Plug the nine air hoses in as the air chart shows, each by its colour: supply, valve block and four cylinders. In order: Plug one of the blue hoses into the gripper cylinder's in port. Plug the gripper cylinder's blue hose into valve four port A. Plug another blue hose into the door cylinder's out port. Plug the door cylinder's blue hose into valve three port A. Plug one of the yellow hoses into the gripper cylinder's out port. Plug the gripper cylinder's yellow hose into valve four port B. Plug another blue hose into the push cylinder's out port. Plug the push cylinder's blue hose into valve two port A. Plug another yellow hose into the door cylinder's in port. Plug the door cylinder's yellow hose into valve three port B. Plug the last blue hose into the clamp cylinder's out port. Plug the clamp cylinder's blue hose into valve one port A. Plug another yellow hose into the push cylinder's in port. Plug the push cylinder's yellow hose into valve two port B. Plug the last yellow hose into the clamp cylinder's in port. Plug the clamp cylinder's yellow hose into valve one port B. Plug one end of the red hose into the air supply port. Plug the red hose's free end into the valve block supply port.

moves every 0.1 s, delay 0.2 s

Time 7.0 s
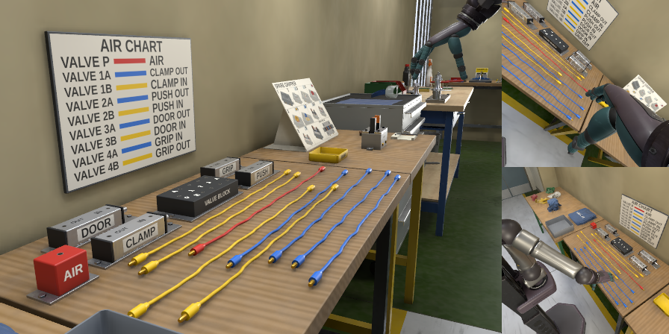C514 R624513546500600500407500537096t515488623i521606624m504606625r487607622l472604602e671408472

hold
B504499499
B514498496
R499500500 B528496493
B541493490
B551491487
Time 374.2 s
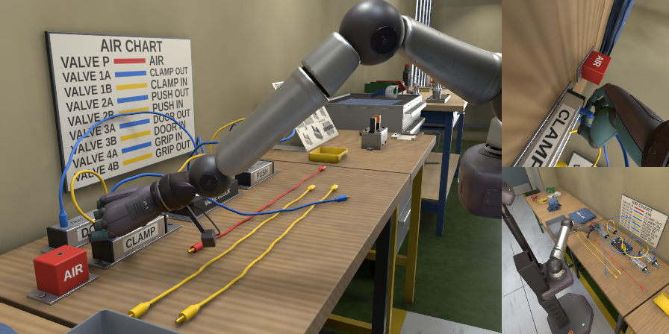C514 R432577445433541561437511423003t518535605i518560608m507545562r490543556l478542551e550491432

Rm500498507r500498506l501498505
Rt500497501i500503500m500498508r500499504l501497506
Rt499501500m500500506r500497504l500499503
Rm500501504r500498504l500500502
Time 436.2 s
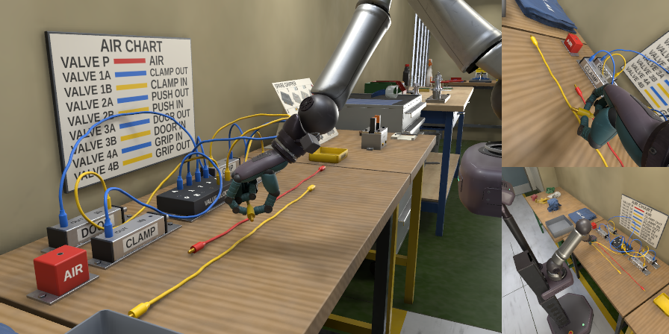C514 R499575456489599504401489494003t518534606i520558608m506545562r490543556l478542551e578458492

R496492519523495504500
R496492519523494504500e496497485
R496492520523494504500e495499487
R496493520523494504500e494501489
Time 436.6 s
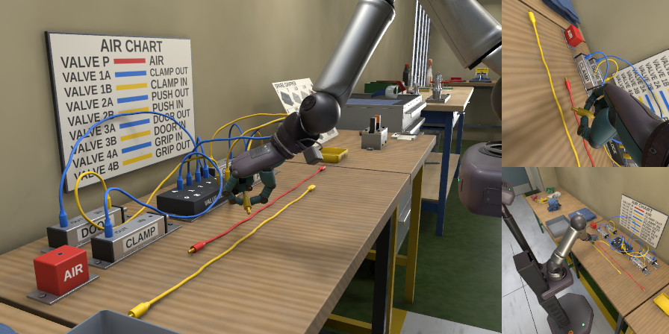C514 R497572464483594530402488484003t518534606i520558608m506545562r490543556l478542551e577454483

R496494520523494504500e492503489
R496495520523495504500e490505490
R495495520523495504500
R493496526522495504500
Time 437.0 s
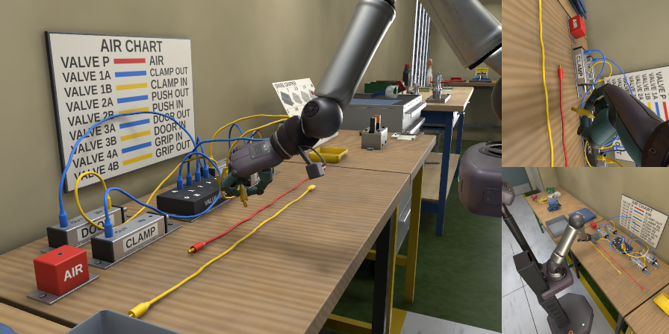C514 R495569472476581553404489473003t518534606i520558608m506545562r490543556l478542551e575454479

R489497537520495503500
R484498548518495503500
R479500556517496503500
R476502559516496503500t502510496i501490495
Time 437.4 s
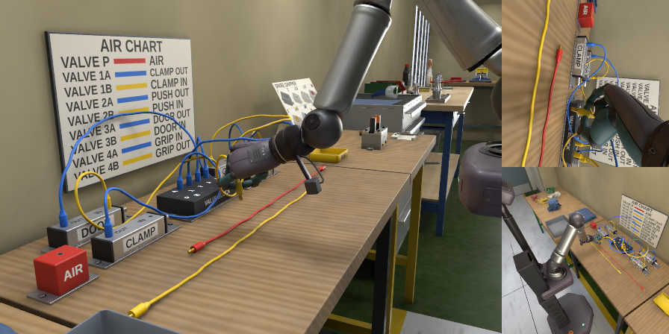C514 R492567481469563571407494465003t518534606i520558608m506545562r490543556l478542551e572457477

R475504561515496503500t502511495i501488494e489522524
R475504558511497502500t502513493i501487492e491522526
R476505554t502515492i502486491
R479503545502499501500t502516491i501484490
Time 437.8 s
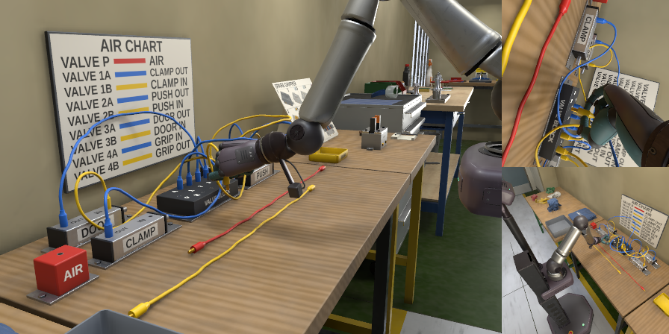C514 R482568505463545581409499459002t518534606i519558608m506545562r490543556l478542551e567465485

R484503534t504517491i498484490
R491501521t503516491
R496500510t503513494i502487493
Rt501508497i501491496r500501499
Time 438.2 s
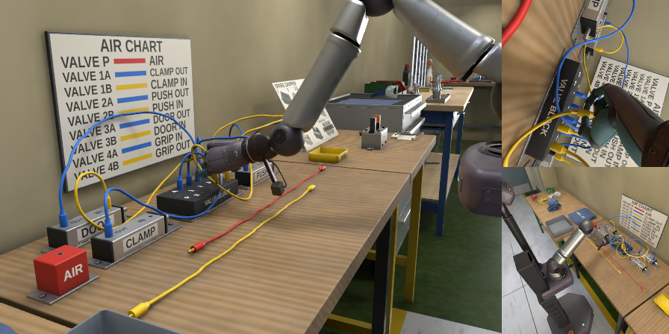C514 R475569519462542582409500458002t516534606i519557608m506545562r490543556l478542551e566469490

Ri502492496
hold
hold
hold
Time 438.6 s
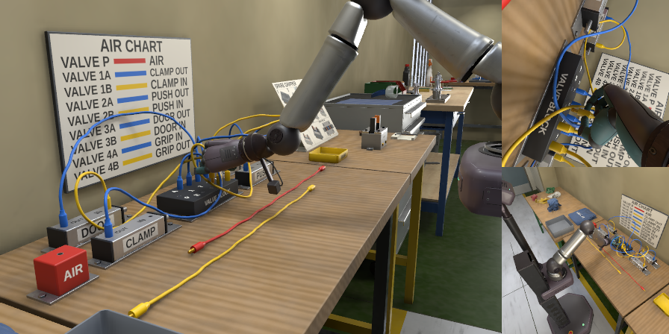C514 R474569521462542582409500458003t517534607i518558608m506545562r490543555l478542551e566470492

hold
hold
R501499501
hold
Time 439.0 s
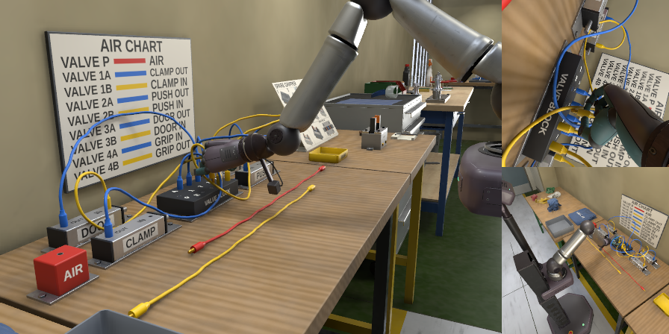C514 R474569521462542582409500458003t516534607i519558608m506545562r490544555l478542551e566470492

hold
hold
hold
hold
hold
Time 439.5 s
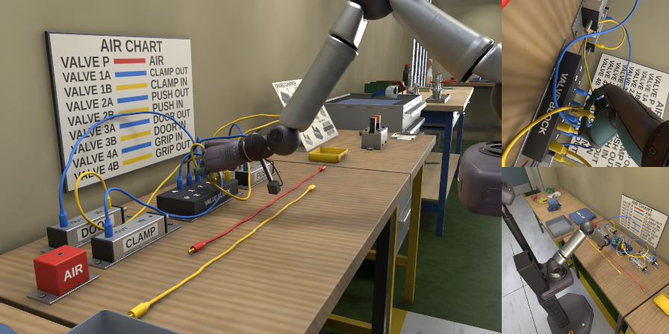C514 R474569521462542582409500458003t516534607i519558608m506545562r490544555l478542551e566470492

hold
R501501501498500502500
R500503501496500504500
R500505502495500506500
R500505503495500506500
R500506502496500504500
R500505501
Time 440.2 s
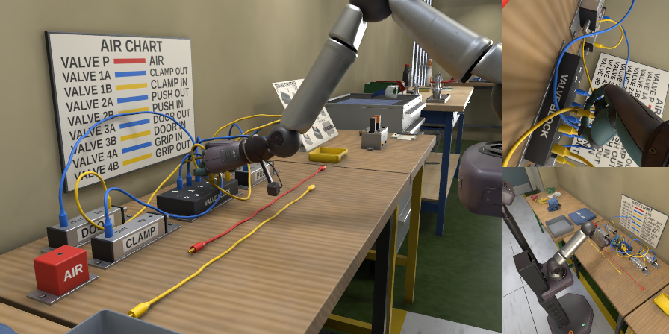C514 R474570522460544581409495458003t516534607i519558608m506545562r490544555l478542551e566471494

R501504501
R501503501
hold
R501502500
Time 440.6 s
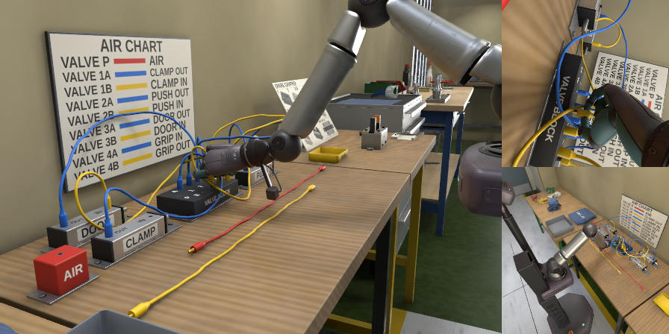C514 R473573522458545579410490458003t516534607i519558608m506545562r490544555l478542551e566474497

R501502500
R501503500
R501504500
R502505500i501490495
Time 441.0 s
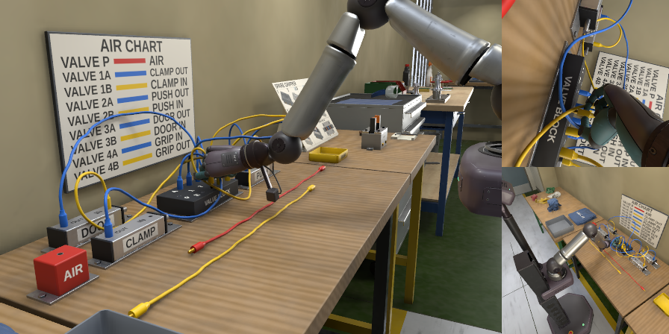C514 R473573522458545579410490458003t516534607i519558608m506545562r490544555l478542551e566474497

R502506501t503511494i501489494
R501499500t503514493i502487493r500500501
R501498501t503514492i502486492
hold
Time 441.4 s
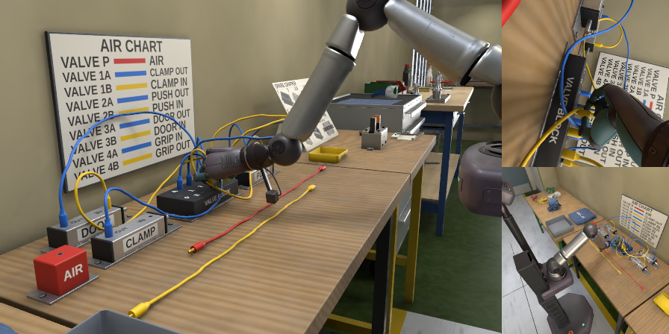C514 R473574522458545579410490458002t516534606i519557608m506545562r490544555l478542551e565475497

hold
R502500500
hold
Rt503515492i500486492
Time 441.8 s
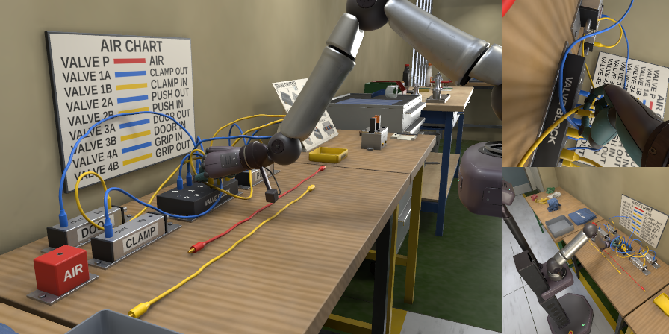C514 R473574522458545579410490458002t516534606i522557608m506545562r490543556l478542551e565475496

Rt503516491i500485491
Rt504517490i502484490
hold
hold
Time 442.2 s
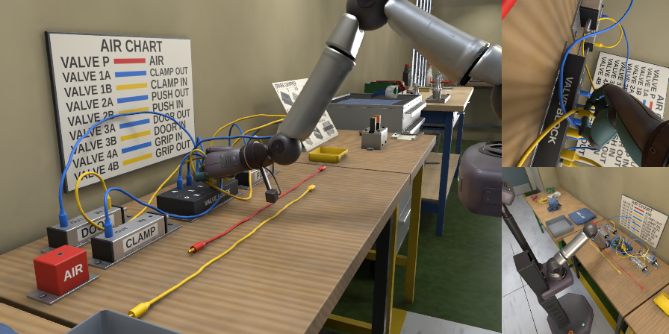C514 R473574522458545579410490458002t516534606i519557607m506545562r490543556l478542551e565475496

hold
hold
hold
hold
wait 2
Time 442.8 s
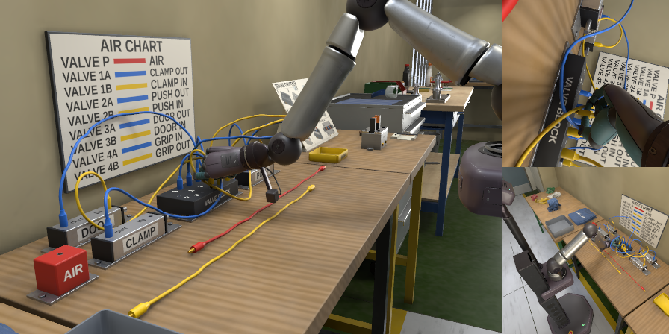C514 R473574522458545579410490458002t516534606i519557607m506545562r490543556l478542551e565475496

hold
hold
R503497501
R503494501
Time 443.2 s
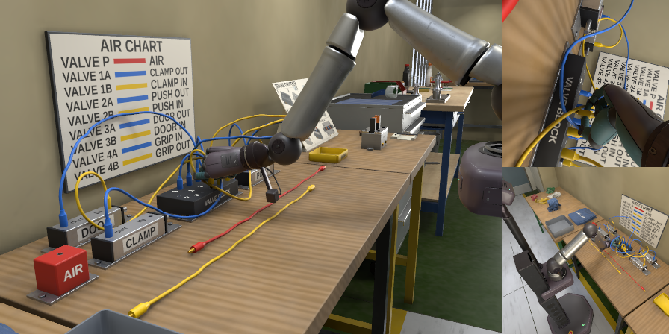C514 R473574522458545579410490458002t516534606i518557607m506545562r490543556l478542551e565475496

R504492501
R503491500t502514493i503487493r500500499
Rt502509496i502491496
Rt501508496
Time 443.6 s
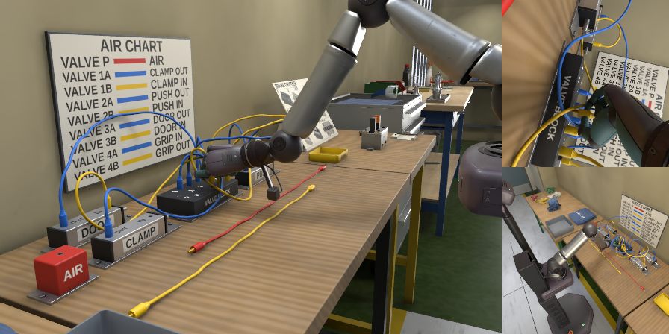C514 R474572522458545579410490458002t517534606i518557607m506545562r490543556l478542551e566473496

hold
hold
hold
hold
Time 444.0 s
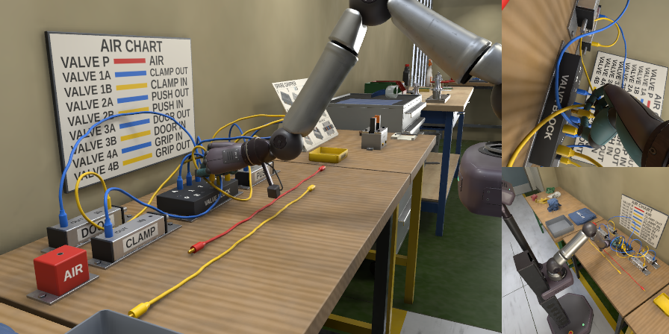C514 R474571522458545579410490458003t517533607i519557608m506545562r490543556l478542551e567472496

R500500500
R499502500
R499503500
R500504500
R501503500
R501503500
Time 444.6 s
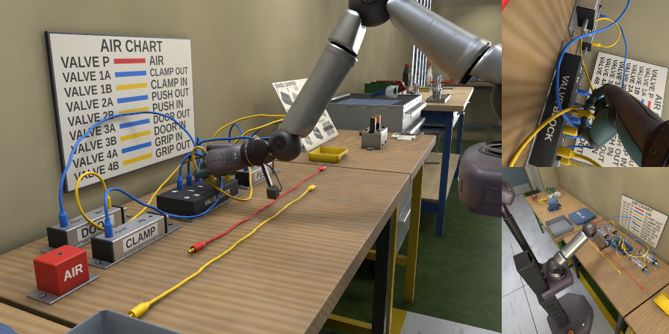C514 R474572522458545579410490458003t517533607i519557608m506545562r490543556l478542551e566473496

R501502501
R501502501
R501502501
R502503501
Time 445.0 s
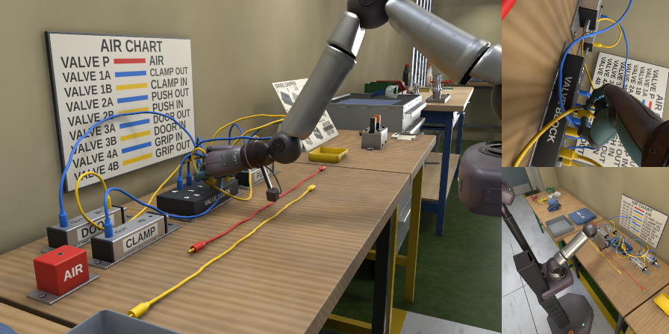C514 R473573522458545579410490458003t517533607i519557608m506545562r490543556l478542551e565474496

R502505501
R502506501t502510495
R501499500t502512494i501489494
R502498500t503513493i502487493
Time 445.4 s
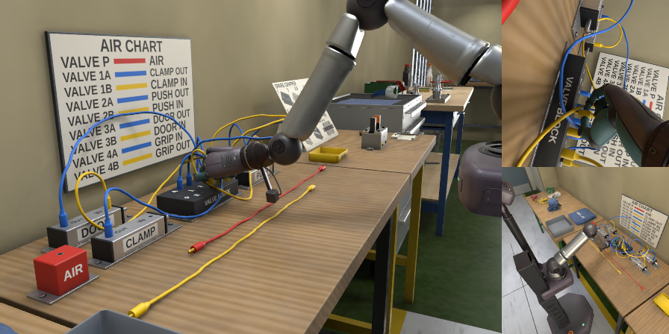C514 R473574522458545579410490458003t517533607i519557608m506545562r490543556l478542551e565475496

hold
hold
R501499501t502513493
hold
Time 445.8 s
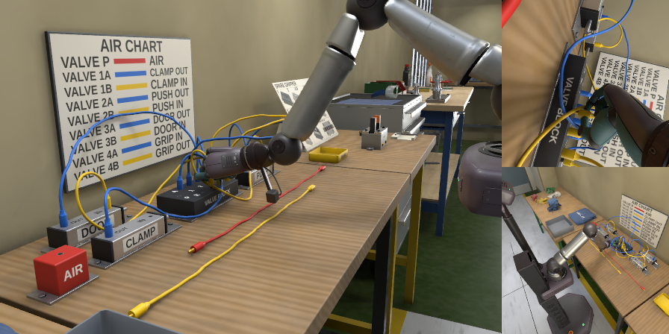C514 R473574522458545579410490458003t517534607i518557608m506545562r490543556l478542551e565475496

Rt502512494i502488494
R502498501t502509496i502492496
R502496502
R502495502
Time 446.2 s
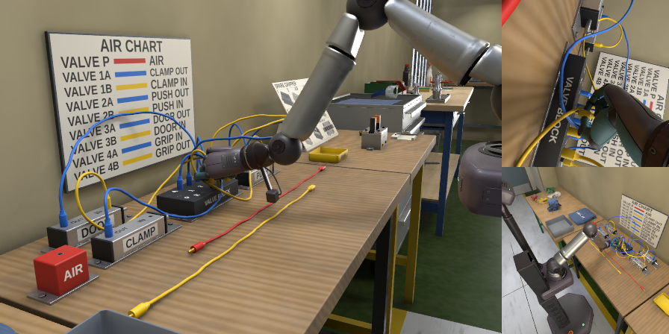C514 R473574522458545579410490458003t517534607i518557608m506545562r490543556l478542551e565475496

hold
hold
hold
R501499500
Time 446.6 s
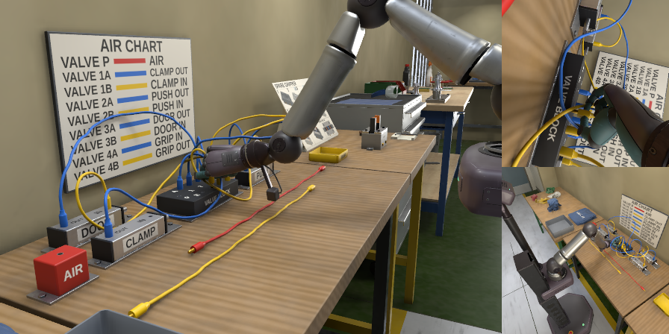C514 R474573522459545579410490458003t517533607i520557608m506545562r490543556l478542551e566474496

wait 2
R501498499500500501500
R502496498501500502500
R502495497
R502497498
R501501499501500501500
R501503500
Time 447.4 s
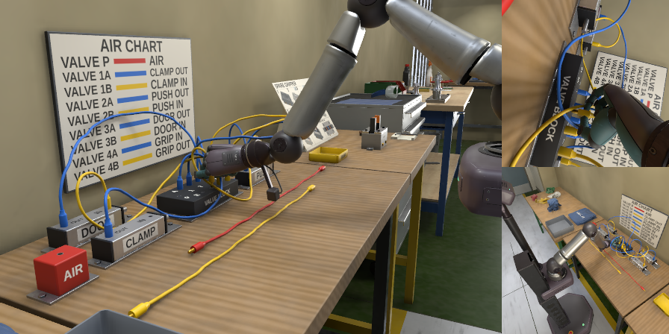C514 R474572522458544579410489458003t517533607i520557608m506545562r490543556l478542551e566473496

R501503500
R501502500
R501502500
R501502500
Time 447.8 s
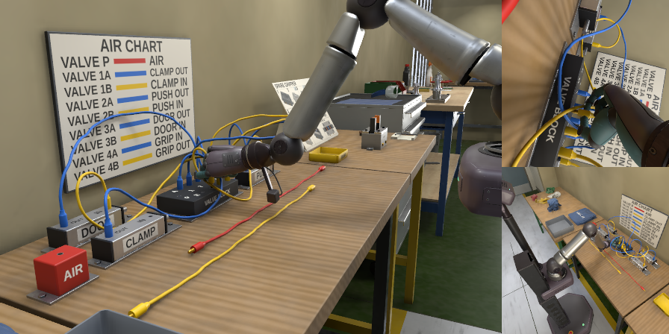C514 R474573522457543580410489458003t517533607i520557608m506545562r490543556l478542551e565474496

R501503500
R501505501t502511495i501490495
R502506501t502512493i501488493
R502499501t503514493i502486492
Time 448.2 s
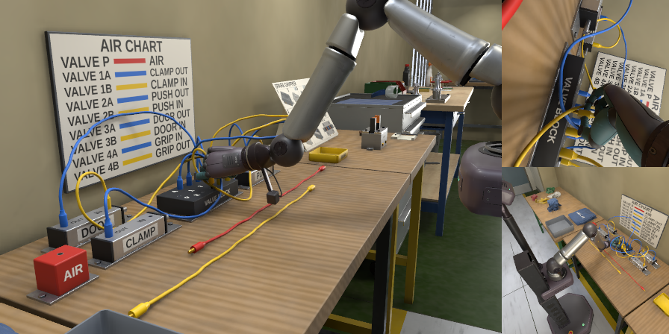C514 R474573521457543580410489458003t517533607i520557608m506545562r490543556l478542551e565475496

hold
hold
Ri503487493
hold
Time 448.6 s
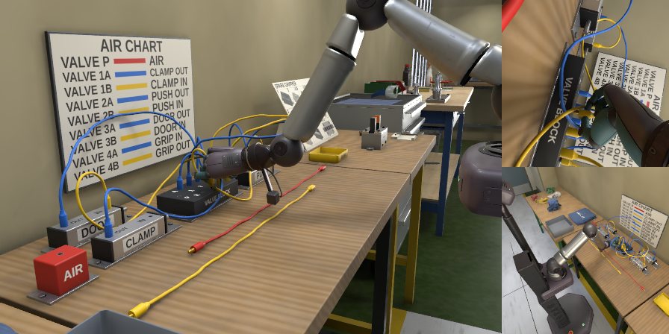C514 R474573521457543580410489458002t516534606i518557608m506545562r490543556l478542551e565475496

R501499500
R501498501t502509496i502491496l500501500
R501495501
R502493502
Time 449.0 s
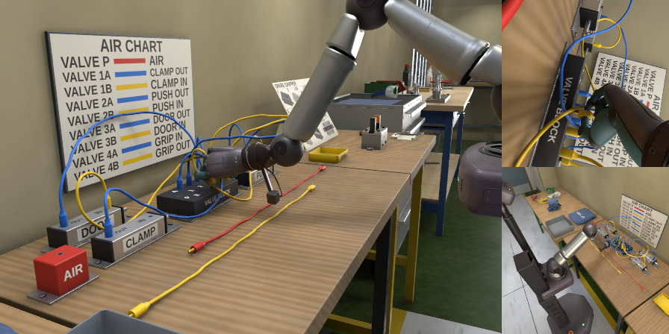C514 R474573522458543580410489458002t516534606i518557608m506545562r490543556l478542551e565475496

R502493501
R502495501
hold
hold
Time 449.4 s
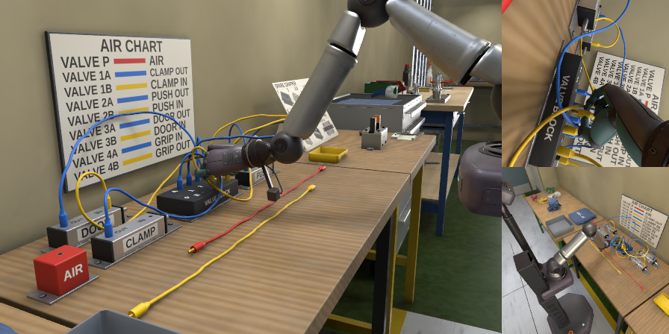C514 R474572522457543580410489458003t517534607i519557608m506545562r490543556l478542551e566473495

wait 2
R500500500499500499500
R499501500498500499500
R499502500498500499500
R500504500
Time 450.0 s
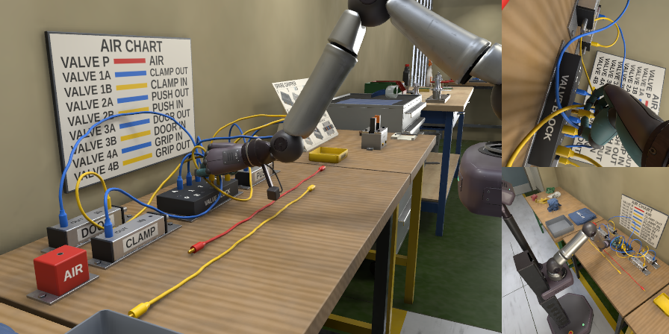C514 R474571522458544579410490458003t517534607i519557608m506545562r490543556l478542551e566473495

R500504500
R501503500
R501502501
R501502501
